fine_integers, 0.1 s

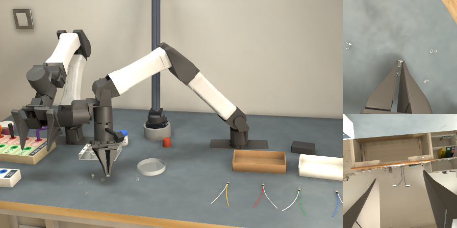R 356 -296 121, 86 3 -51, -7 100 -6, 75. L 356 -82 43, 29 1 -96, 47 -87 13, 7. Camera 1436 312 669, -91 -16 -37, -15 99 -5
35632,-29555,12134,-1104,21065,-235,7500,35632,-8166,4349,29469,7731,4457,750

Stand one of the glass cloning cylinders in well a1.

35632,-29551,12133,-1105,21065,-234,7500,33265,-9430,7217,27870,8622,2574,658
